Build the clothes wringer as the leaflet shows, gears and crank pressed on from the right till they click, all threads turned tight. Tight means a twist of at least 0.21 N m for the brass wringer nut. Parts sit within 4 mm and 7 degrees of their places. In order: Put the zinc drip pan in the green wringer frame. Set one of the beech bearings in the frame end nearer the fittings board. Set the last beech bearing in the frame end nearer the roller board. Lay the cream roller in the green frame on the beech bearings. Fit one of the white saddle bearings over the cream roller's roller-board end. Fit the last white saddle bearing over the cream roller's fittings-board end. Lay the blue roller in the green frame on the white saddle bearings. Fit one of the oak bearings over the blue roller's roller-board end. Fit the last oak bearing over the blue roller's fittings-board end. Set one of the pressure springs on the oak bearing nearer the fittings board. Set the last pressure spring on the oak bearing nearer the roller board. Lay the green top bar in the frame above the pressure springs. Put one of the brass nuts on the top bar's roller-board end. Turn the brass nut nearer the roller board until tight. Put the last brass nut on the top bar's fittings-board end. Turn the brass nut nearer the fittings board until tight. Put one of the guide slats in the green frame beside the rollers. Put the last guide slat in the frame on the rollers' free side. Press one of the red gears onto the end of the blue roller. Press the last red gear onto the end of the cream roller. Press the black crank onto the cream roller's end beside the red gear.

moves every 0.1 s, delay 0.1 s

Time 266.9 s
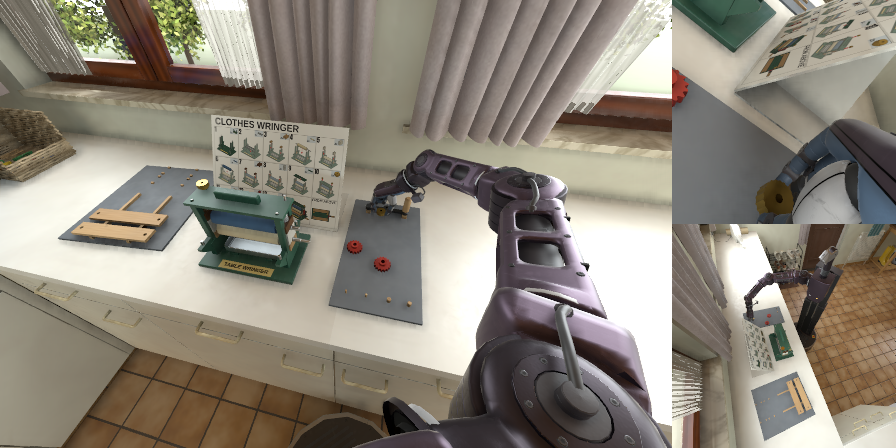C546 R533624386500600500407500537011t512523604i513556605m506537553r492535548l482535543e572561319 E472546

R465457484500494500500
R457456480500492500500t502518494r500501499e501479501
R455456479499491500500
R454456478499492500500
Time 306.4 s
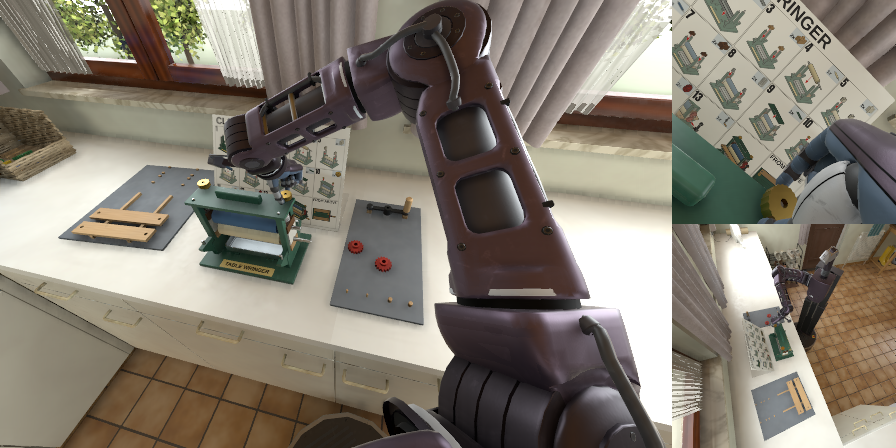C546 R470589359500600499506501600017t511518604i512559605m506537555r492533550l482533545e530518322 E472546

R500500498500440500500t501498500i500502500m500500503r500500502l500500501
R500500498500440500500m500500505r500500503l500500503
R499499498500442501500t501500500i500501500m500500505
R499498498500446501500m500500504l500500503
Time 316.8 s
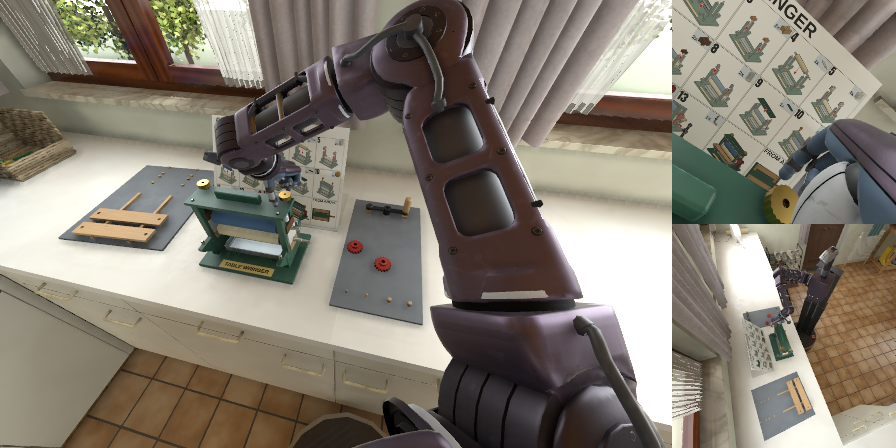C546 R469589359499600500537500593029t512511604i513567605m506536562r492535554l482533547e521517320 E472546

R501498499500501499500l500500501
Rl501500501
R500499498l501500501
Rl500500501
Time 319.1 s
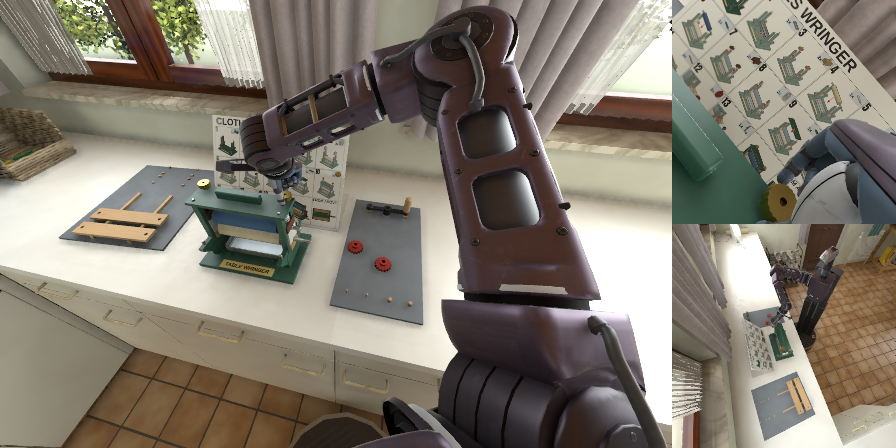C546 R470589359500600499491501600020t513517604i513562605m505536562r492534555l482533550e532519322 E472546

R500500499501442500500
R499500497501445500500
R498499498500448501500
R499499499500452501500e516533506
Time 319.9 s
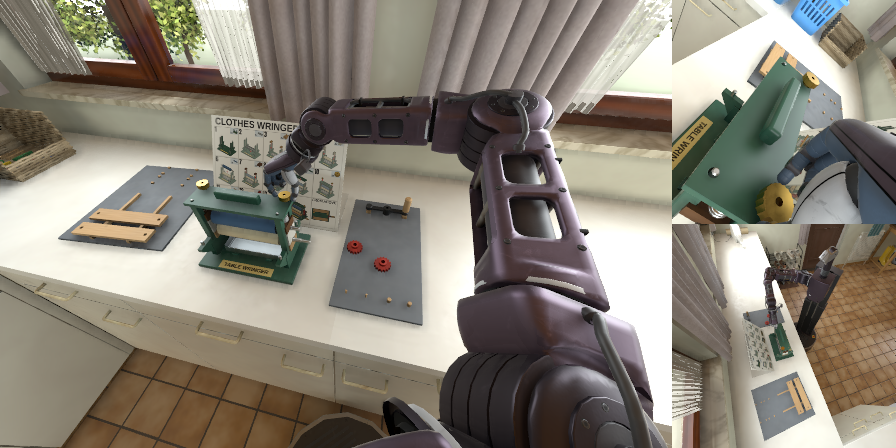C546 R470589358500600499405500532020t513517604i513562605m505536562r492534555l482533550e552537325 E472546

R499499497501500500500
hold
hold
R500500499
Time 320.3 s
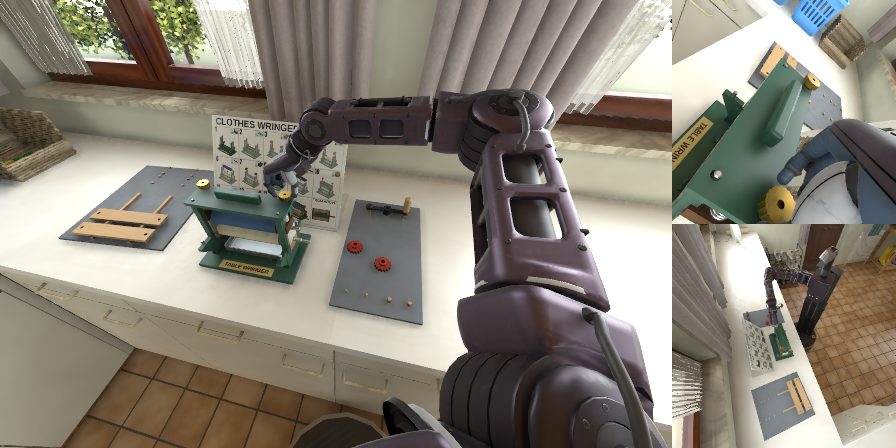C546 R470588358500600500405500532020t513517604i513562605m505536562r492534555l482533550e552537326 E472546

R501500499
R501500500t500509500i500491500
Rt500505499i500495499
R500499499t500501500i500498500
Rt500505499i500494499
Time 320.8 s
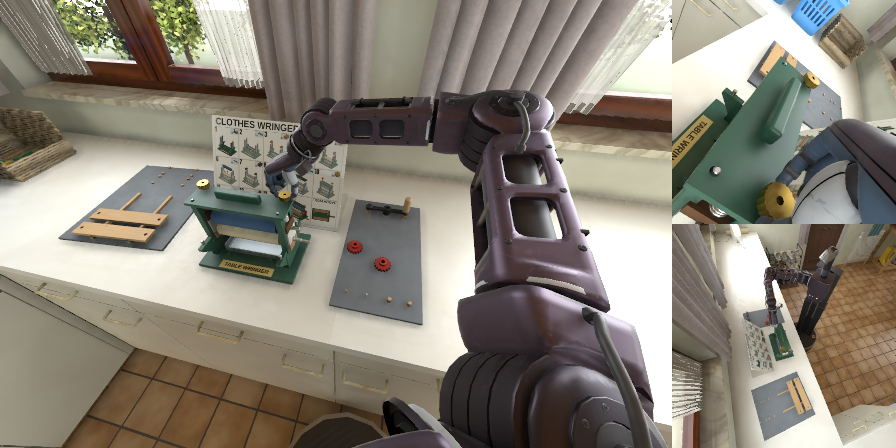C546 R470589359500600500405500532014t513520604i513558605m505536562r492534555l482533550e553537326 E472546

Rt501517496i502482495m501500498r500500498l500500499
Rt502527490i504472489m501500497l501500498
R499499499500502500500t503529488i505471487r500500497
R500499499500506500500t503529488i505471487m500500497l501500498
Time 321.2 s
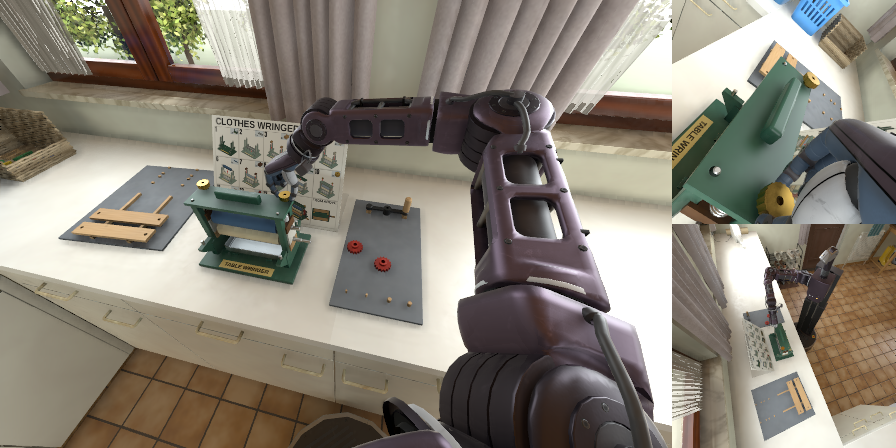C546 R470589358500600500405500532011t513522604i515555605m506536560r492534553l482533548e553537326 E472546

R500499499500510500500i503472487r500500498l500500498
R500499500500512500500m500500497r500500498l500500498
R500499500500513500500m500500497r500500498l500500498
R500499501500513500500
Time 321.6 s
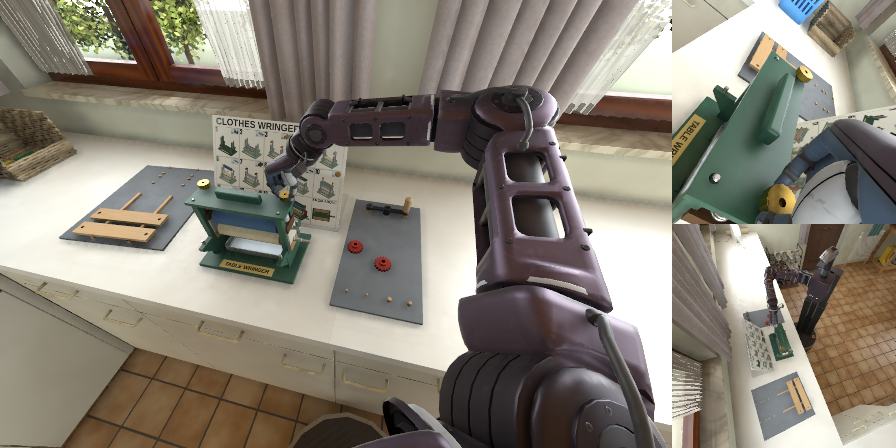C546 R470589358500600499410500544010t514523604i513555605m506536557r492533551l482533546e553535325 E472546

R500499501500513500500m500500498r500500498l500501498
R500499501500513500500
R500499500501514500500
R501499500501514500500t502528488m500501499r500501499l500501499
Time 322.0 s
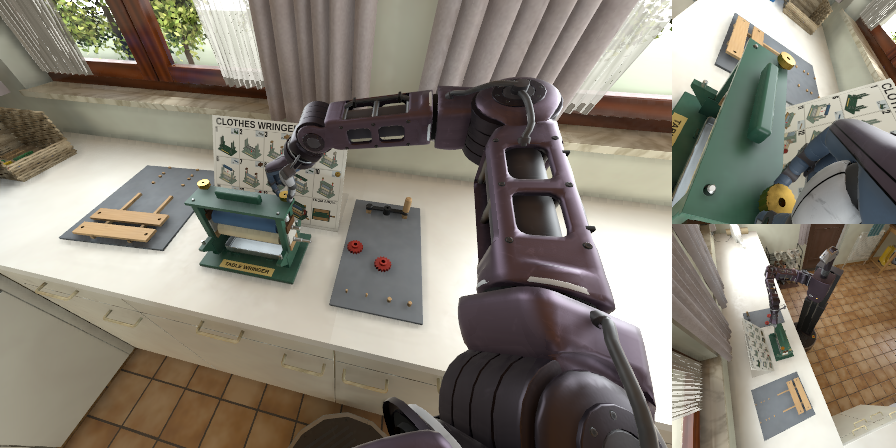C546 R470589359499600499419500559010t514523604i513555605m506536554r492533549l482534544e552533325 E472546

R501499500500513500500
R501499501500513499500
R501499500500513499500
R501499500500513500500m500501499r499501499
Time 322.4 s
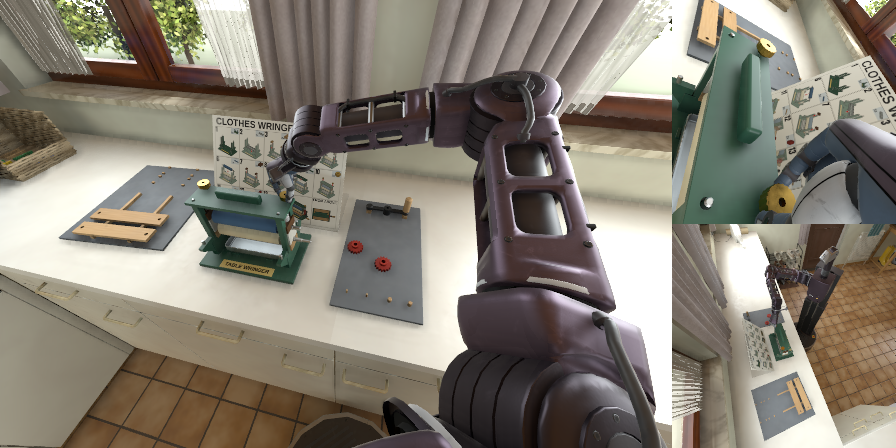C546 R470589359500600500431500572010t514523604i514555605m506537553r492534548l482535543e551531325 E472546

R501499500500513500500e494493499
R501499500500514500500
R501499500500514499500
R501499500500514500500
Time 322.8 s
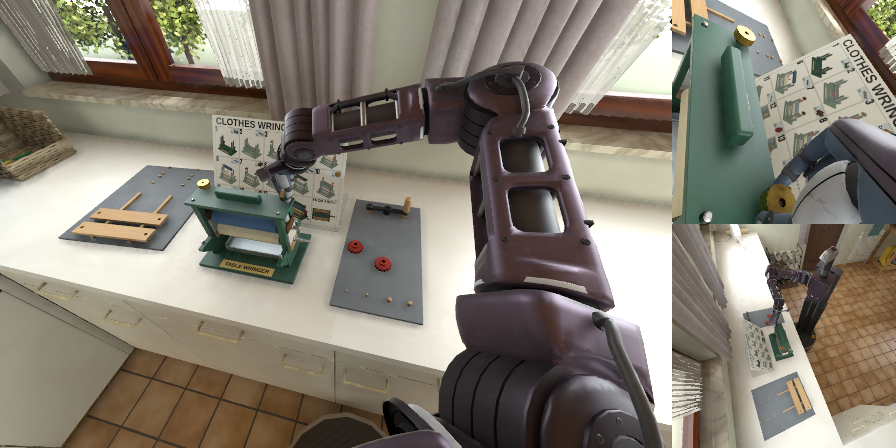C546 R470588359499600499444500583010t513524604i514555605m506538553r491535547l482535543e548529325 E472546

R502499500501513500500
R502499500501513500500
R502499500500513499500
R502499500500514499500
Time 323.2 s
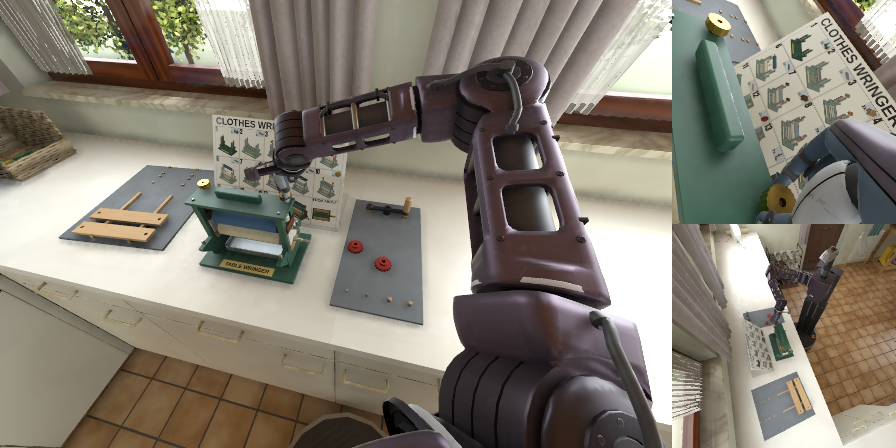C546 R470588359499600500458500591010t513523604i514555605m506538553r491535547l482535543e545528325 E472546

R502499500500514500500
R502499500500513500500
R502499500500514500500
R502499500500514499500
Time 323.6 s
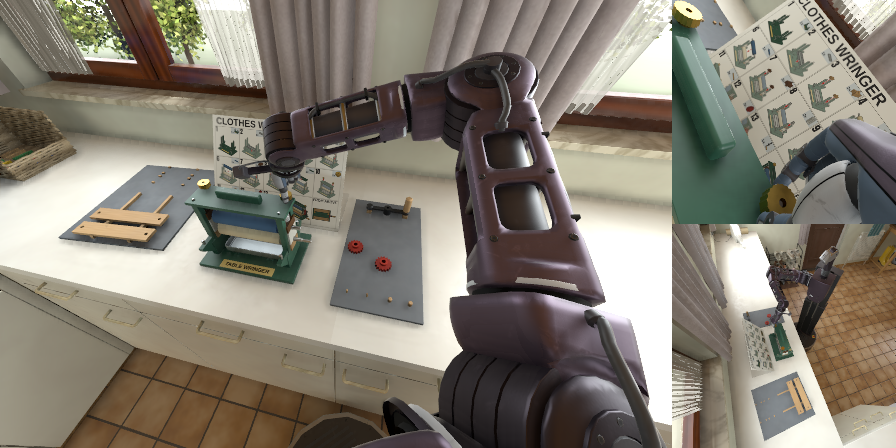C546 R470588359499600499473500596010t512523604i514555605m506538553r491535547l482535543e543528325 E472546

R502499500500514499500e489494499
R503499500500514500500
R503499500501513500500
R503499500500513500500e487491497
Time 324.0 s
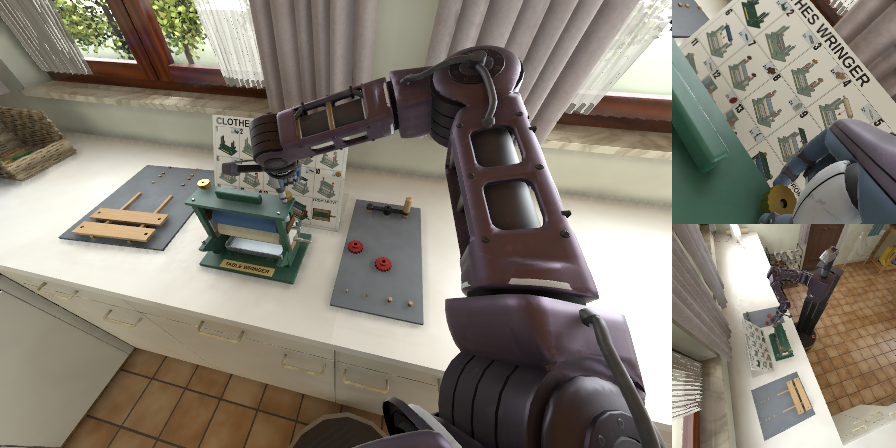C546 R470588359499600499492501600010t511523604i514554605m506538553r491535547l482535543e538526325 E472546

R503499499500514499500t506528488r500501499
R504499499500514499500e485487495
R504499499500514499500e485489495
R504499499500514500500e485489495
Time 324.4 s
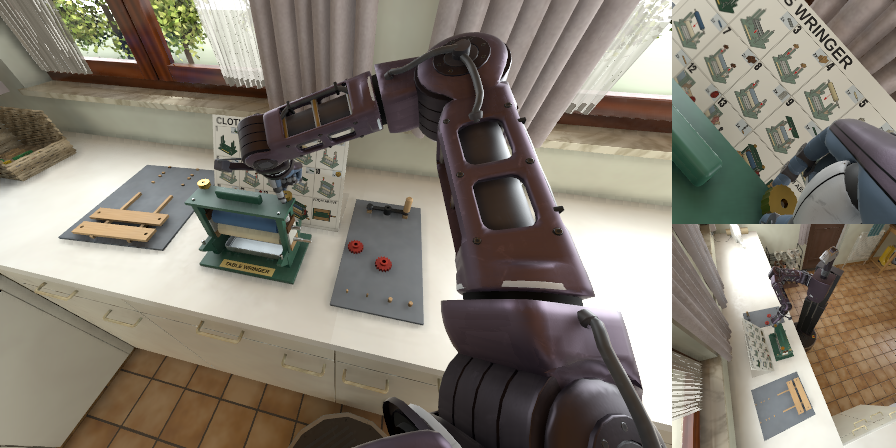C546 R470588359500600500509501600010t511523604i514554605m506538553r491536547l482535543e532522323 E472546

R504499499500513500500t507528488i503474488e486493496
R504499499500510500500e490495497
R502499498500498500500t508529488e502502501
hold
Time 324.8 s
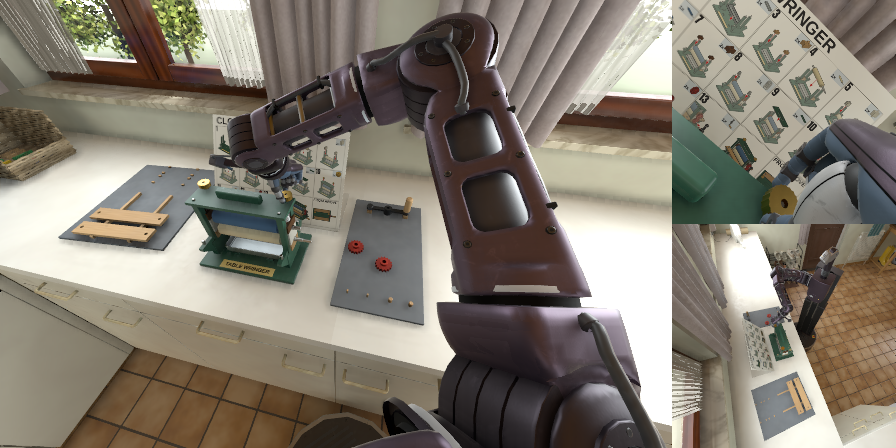C546 R470588359499600500522501598010t510524604i515554605m506538553r491536547l482535543e529520322 E472546

hold
hold
Rt508528488
R502499499
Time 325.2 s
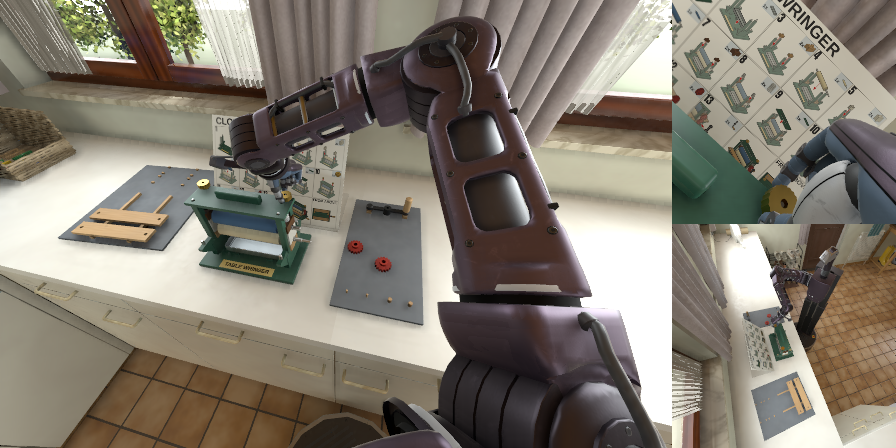C546 R470588359499600500517501599010t512524604i515554605m506538553r491536547l482535543e530521323 E472546

R501499498500500500500
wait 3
R501499498t505523491i502478491
Rt502509498i500491498
Rt500499500i500501500
Rt500497500i499503500
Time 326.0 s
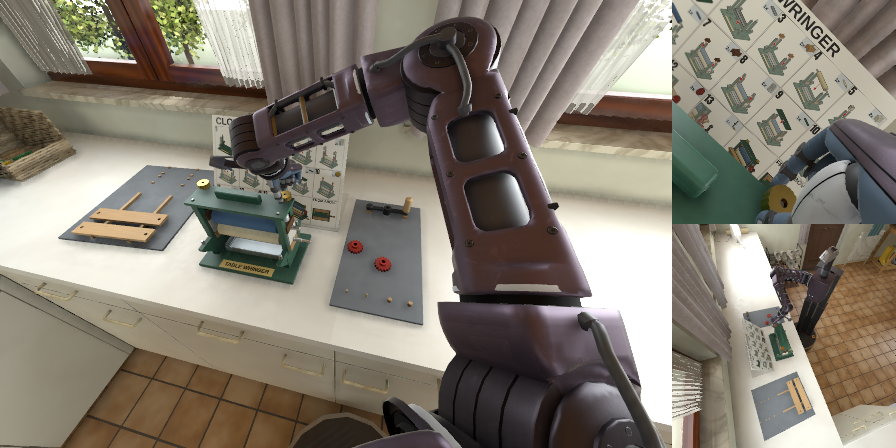C546 R469588359499600500516501599011t513523604i515555605m506538553r491536547l482535543e529521323 E472546

Rt500496500i500504500
Rt500487500i499513500m500499504r500500501l500499503
Rt500489500i498514499m500500505r500498505
Rt500493500i498507500m500500505r500499504l501498503
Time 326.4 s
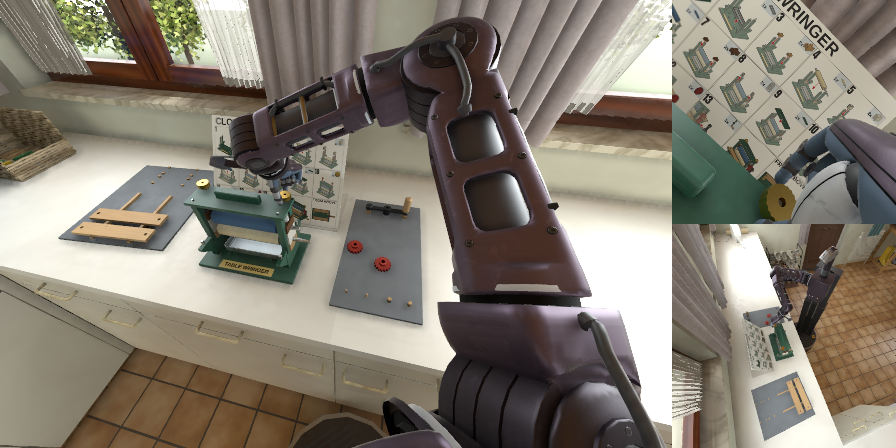C546 R469588359499600499517501599027t513512604i514567605m506537556r491535548l482534545e529521323 E472546

Rm500500505r500499505l501499504
Rr500500504
Rm500499504r500499504
R500499499r500500502l500500501
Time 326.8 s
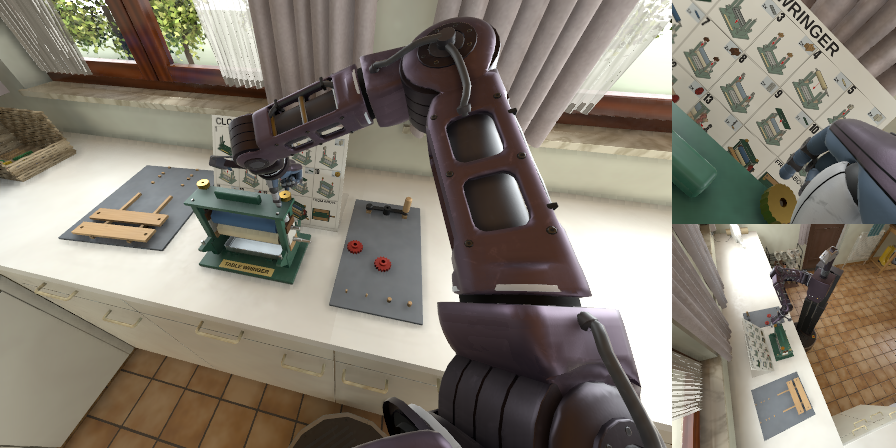C546 R469588359499600499517501599029t513510604i513568606m506537562r492534555l482533549e529521323 E472546

Rr500500501l500500501
R500498499
hold
R500499498
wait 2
R500500499500501499500
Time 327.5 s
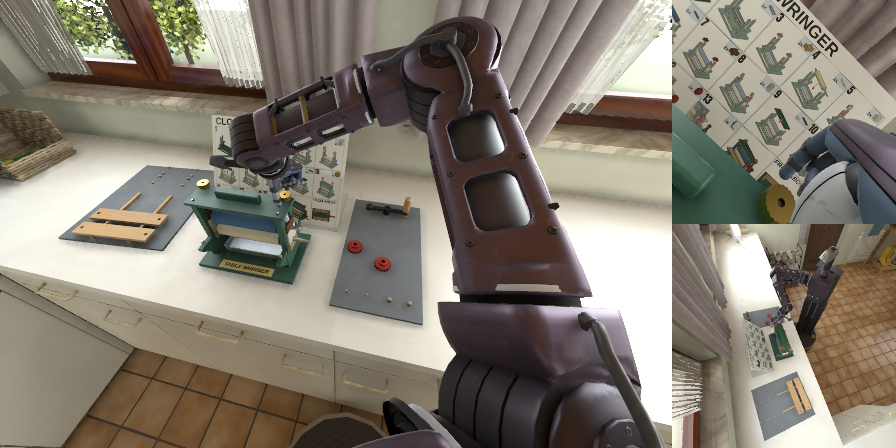C546 R470588359499600499517501599029t513510604i513568606m506536562r492534555l482533550e529521323 E472546

R501501498
R501501498501500499500
hold
hold
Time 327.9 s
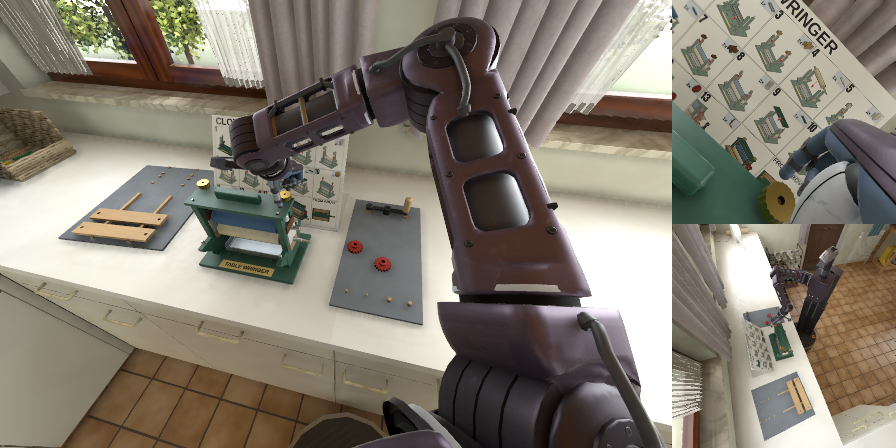C546 R470589359500600500517500599029t513510604i513568606m506536562r492534555l482533550e529521323 E472546

hold
Rt500505500i500495500
hold
Ri500495500
Rt500503500i500497499
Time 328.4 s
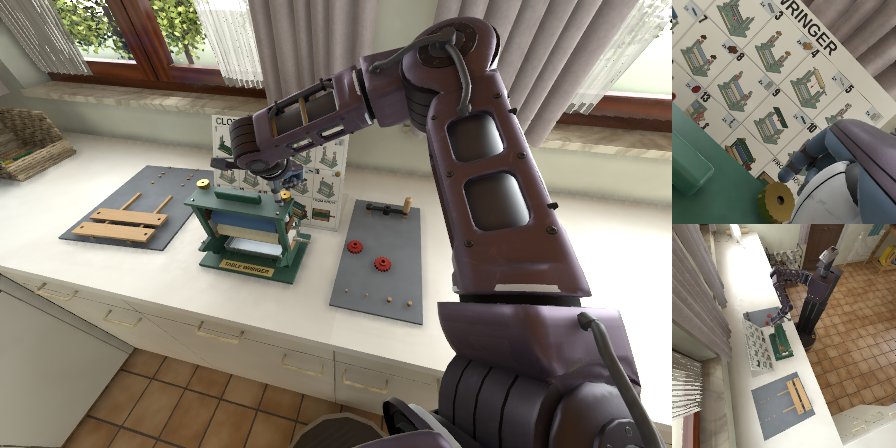C546 R470589359500600500517500599023t513514604i513564606m506537562r492534555l482533550e529521323 E472546

Rt500510499i501490498m500500498r500500499l500500499
Rt500502500i500496500m499500500r500500501l501500500
R499499499500488500500t499499501i499502501
R499499498500466500500t499496501i499505501m500500501r500500501l500500501
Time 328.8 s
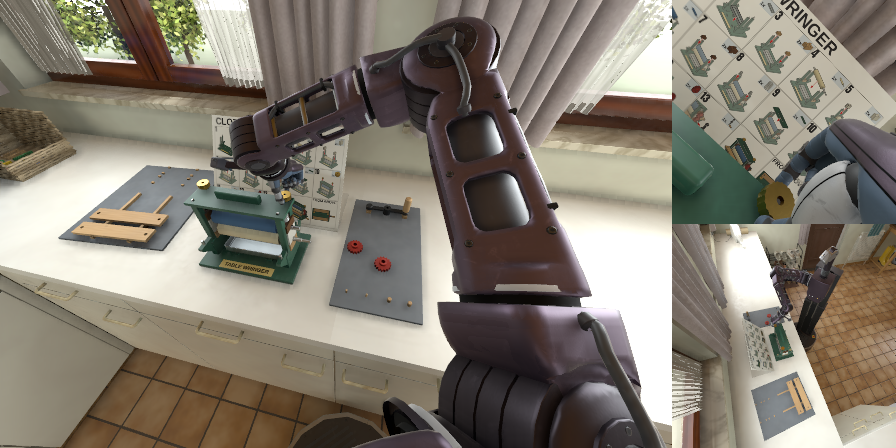C546 R470589359500600500513500599017t513519604i513559605m505536562r492534556l482533550e530521323 E472546

R500499498500448500500e547516505
R501499497500441500500
R501499498500442500500
R500499498500446500500
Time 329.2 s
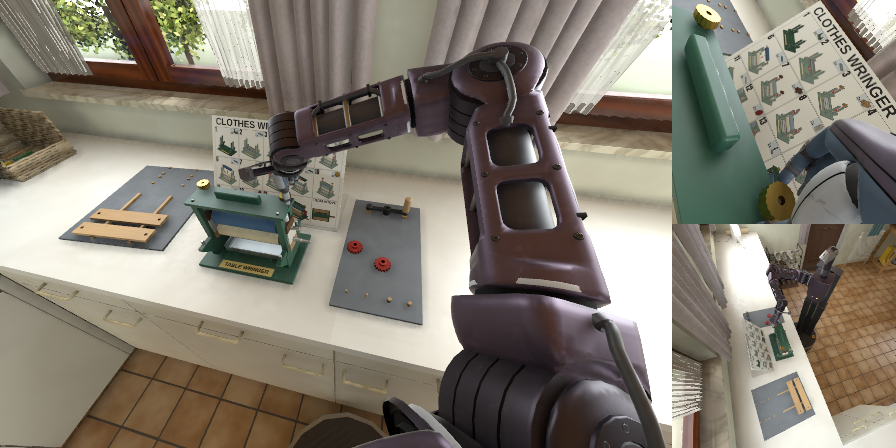C546 R470589358501600499444501583021t512516605i513562606m505536562r492534556l482533550e546527324 E472546

R498499498500450501500
R498499499500452501500e513529505
R500499499501452501500e506539508
R501500499501461501500
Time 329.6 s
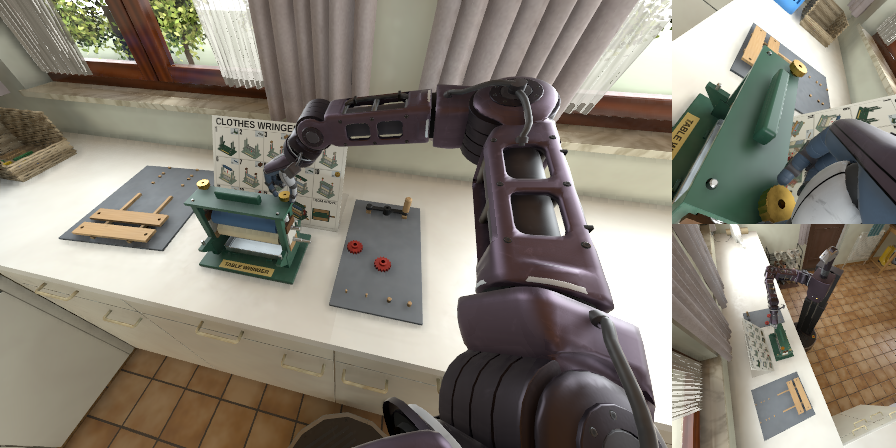C546 R470588358501600499405501531021t512516605i513562606m505536562r492534556l482533550e552537326 E472546

R500500499501478501500
hold
R499499497
hold
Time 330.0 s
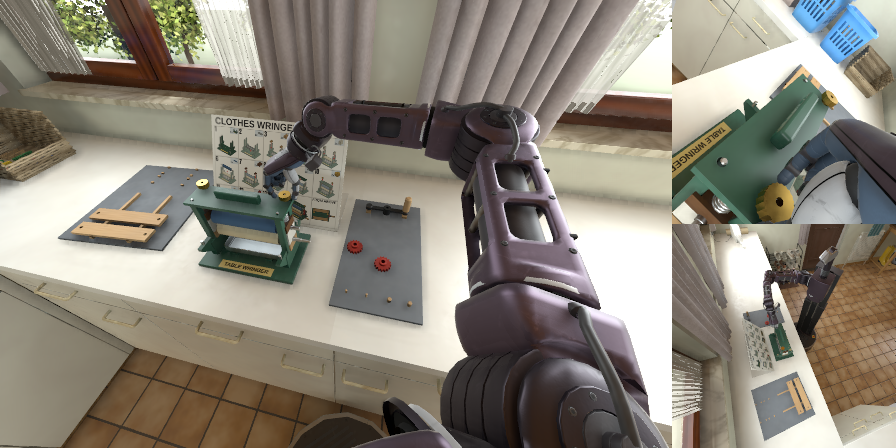C546 R470588358500600500401500512021t512516605i513562606m505536562r492534556l482533550e552542327 E472546

R500499499500500500500
hold
hold
hold
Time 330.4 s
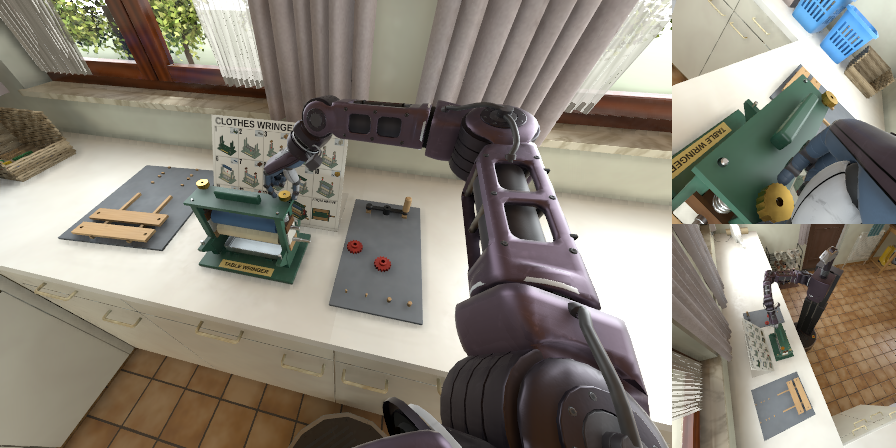C546 R470588358500600500401500512021t512516605i513562606m505536562r492534556l482533550e552542327 E472546

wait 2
R500500498
R500500498500500499500t500507500i500488500
hold
Rt500507500i500492500
Rt500503499i501495499
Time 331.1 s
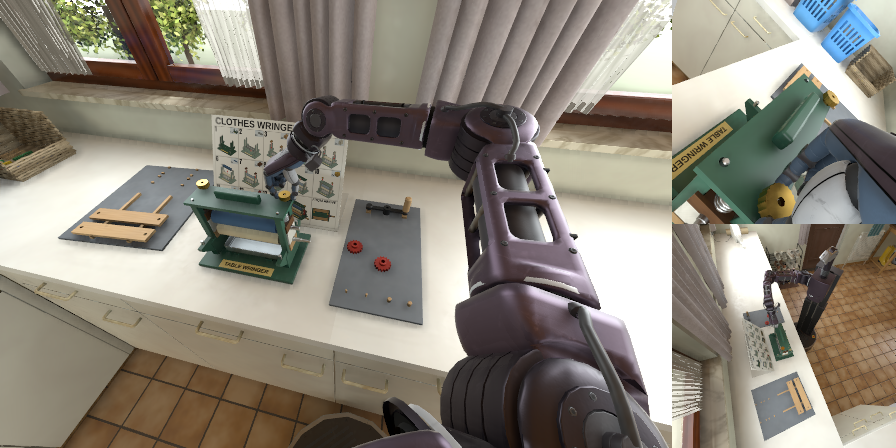C546 R470588358500600500401500512013t512520605i512556606m505536562r492534556l482533550e552541327 E472546

Rt501514496i502484495m500500499r500500498l500500499
Rt503525491i505474489m500500497l501500498
Rt504532486i507467483r500500497
Rt503531487m500500497l501500498
R500499498500502500500m500500497r500500498l501500498
R500499498500507500500i506468484r500500498
R500499498500511500500m500500497r500500498l500500498
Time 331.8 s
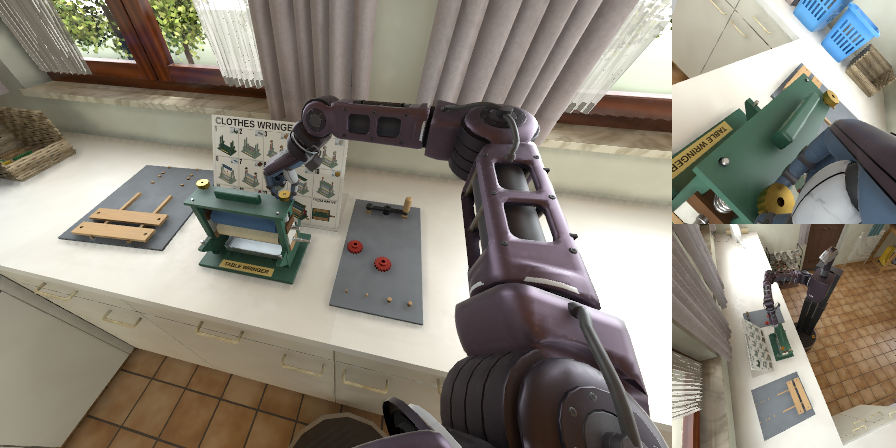C546 R470588358500600500401500514011t513522605i512554606m506537558r492534552l483533547e552541326 E472546

R500499498500512500500
R499499499500512500500m500500497r500500498l500500498
R499499499500513500500
R500499499501513500500t506530487i505469484m500500498r500500498l500501498
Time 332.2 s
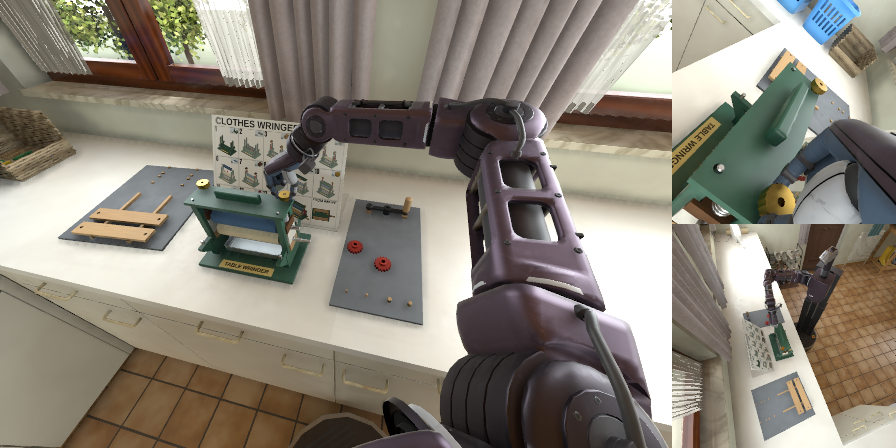C546 R470588358500600499405500530011t510522604i514554606m506537555r492534550l482533545e553539326 E472546

R500499499501512500500
R500499499500512500500
R500499500500513500500t510531487m500501499r500501499l500501499
R500499500500513500500
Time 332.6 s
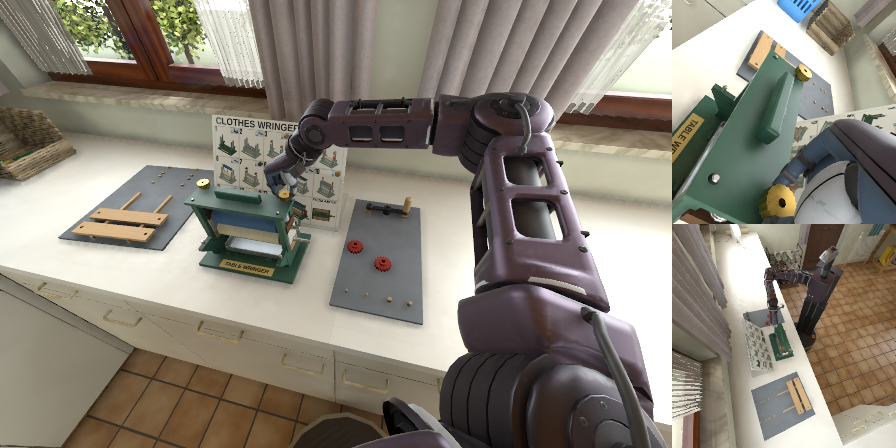C546 R470589358500600500411500545010t507522604i514553606m506537553r492534548l482534544e553537326 E472546

R500499500500513500500
R500499499500511500500t513531487i505470485r500501499
R500499499500508499500
R500499499500506499500
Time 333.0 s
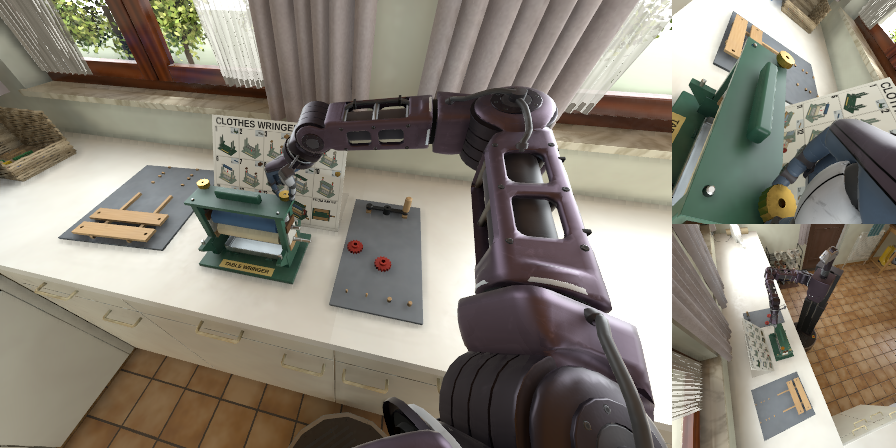C546 R470589358500600500419500558011t507522604i514553606m506538553r492535547l482535543e553536325 E472546

R501499499500505500500t515532486r499501499
R501499499501505500500
R501499499501505500500
R500499499500504499500
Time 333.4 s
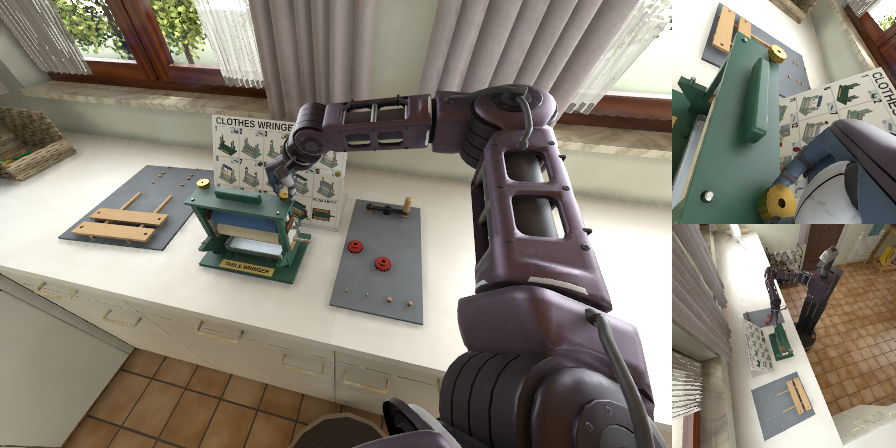C546 R470589358500600500422500563011t507522604i514553606m506538553r491536547l482535543e553535325 E472546

R500499498500504499500t515532486i505471486
R500499498500505500500e499494499
R500499498500505500500t516532486
R500499498500505500500
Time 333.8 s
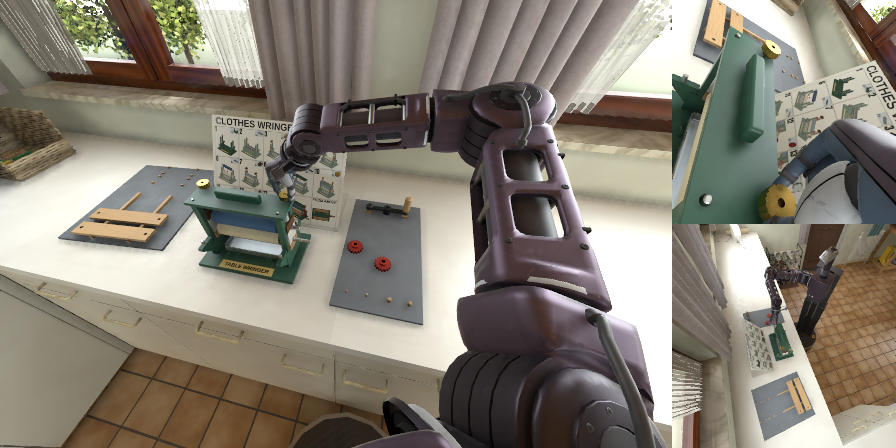C546 R470589358500600500426500567011t508522604i514553606m506538553r491536547l482535543e552534325 E472546

R500499499500505500500
R500499498500499500500t517532485
hold
hold
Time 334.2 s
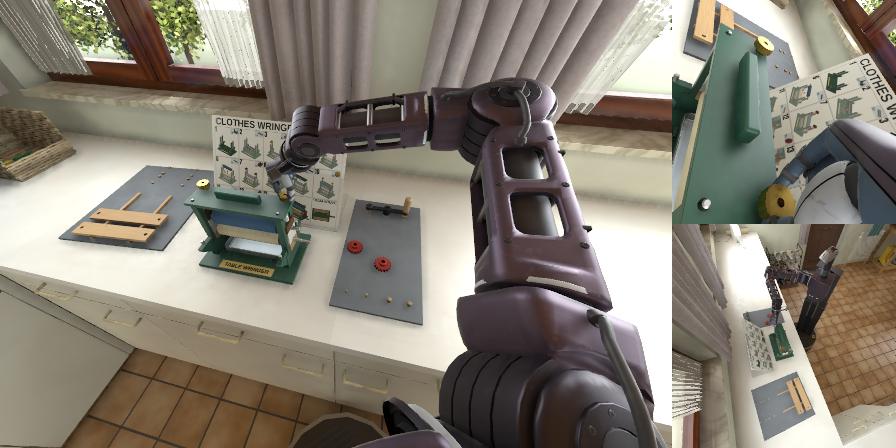C546 R470589358500600500427500568011t510522604i514554606m506538553r491536547l482535543e552534325 E472546

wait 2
Rt511525491i503477491
Rt504509498i500492498
Rt500499500i499501500
Rt500496500i499503500
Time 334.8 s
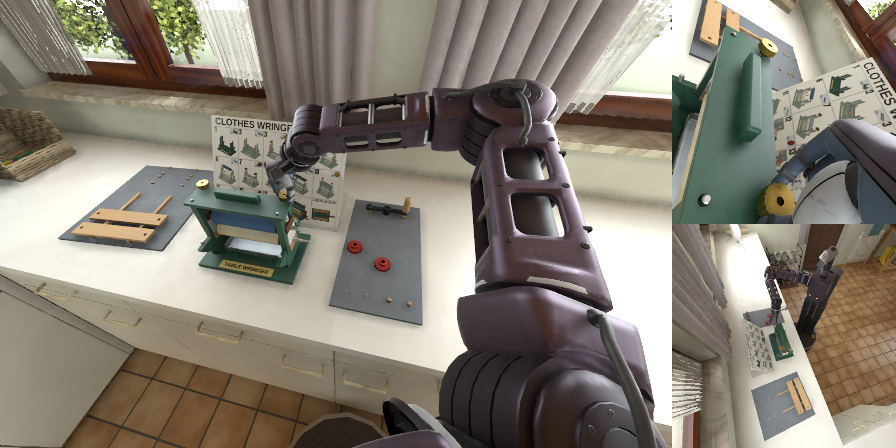C546 R470589358500600500426500568013t510521604i514555606m506538553r491536547l482535543e551534325 E472546

Rt501495500i500504500
Rt502494500i500507499m500499504r500499503l500500502
Rt501497500i499506499m500500505l500499503
Rt501499500i499503499m500500505r500499506l501498505
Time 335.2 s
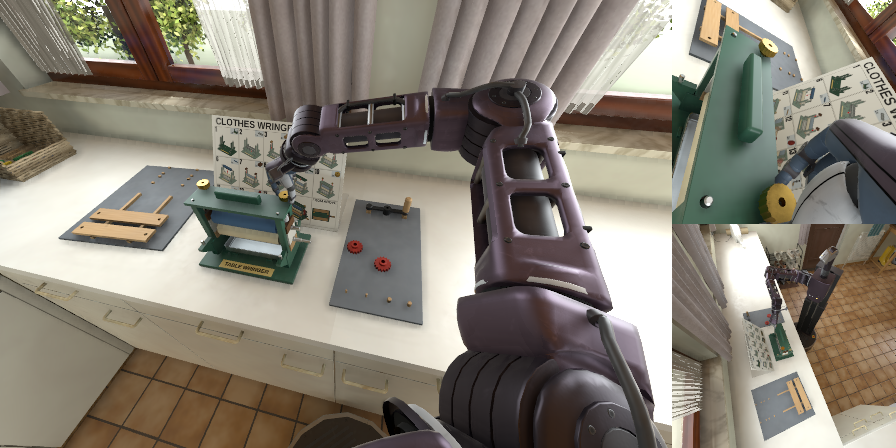C546 R470589358500600500427500568022t512515604i513562605m506537556r491535549l482534545e551534325 E472546

R499498499t500501500m500500505r500499503l500499503
R499491499t501501500m500500504r500500502l500500503
R499483498m500499504r500500502
R499480498
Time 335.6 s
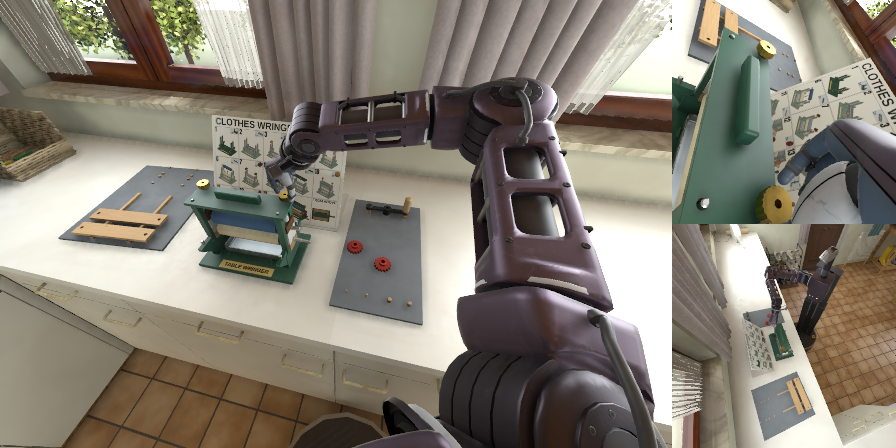C546 R470586358500600500427500568021t513516604i513562605m506537561r491534553l481533548e551533325 E472546

R500483498t500501500l501500501
R500489499r500500502
hold
hold
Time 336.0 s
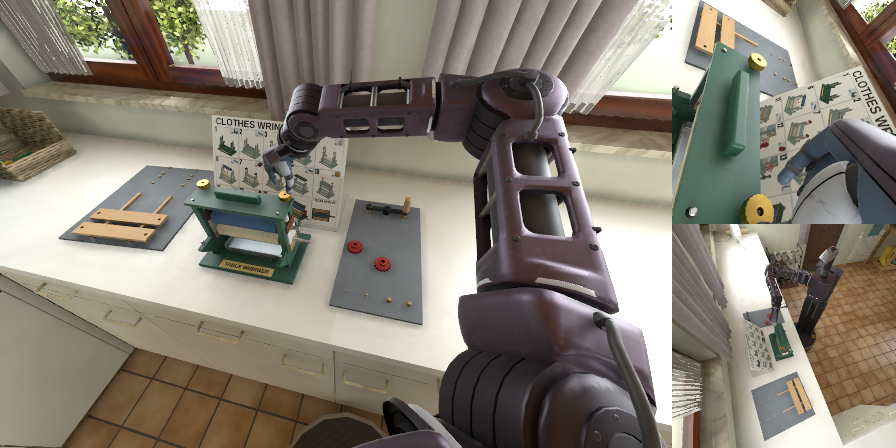C546 R470581359500600500427500568020t513516604i513562605m506536562r491534555l482533549e552531324 E472546

Rl500499501
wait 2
R486497504500505500500t500493500i500506500
R471494511501510500500t500490500i500509500
R456491518501515500500e449488504
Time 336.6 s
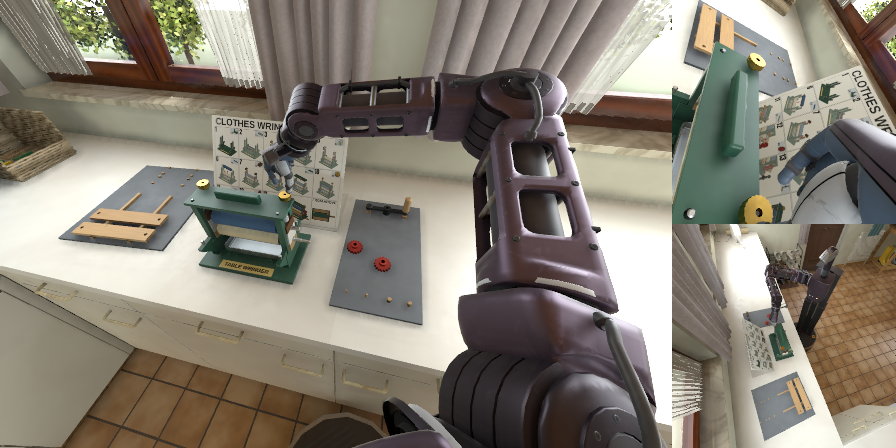C546 R466581360500600500429500571025t513513605i513566605m506536562r491534555l482532550e545530326 E472546

R450490521501516500500
R456490518502515501500
R468492513501511501500
R483495507501507501500
